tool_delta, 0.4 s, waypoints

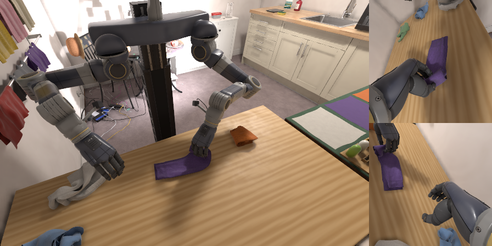R -257 492 335, 0 100 0, 86 0 -50, 50, tips 15 14 124, 21 79 125, 4 80 125, -13 80 122, -28 82 109. L 54 609 492, 6 100 6, 66 -8 75, 11, tips 16 -37 123, 21 -62 125, 4 -63 124, -13 -59 122, -28 -60 109. Base. Camera 1449, -2 67 74, 100 3 0

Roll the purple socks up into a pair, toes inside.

R500500500500500500501t500500500i500500500m500500500r500500500l500500500 L502483494472497510489t500493498i500505498m500501499r500500500l500500500 B500501500
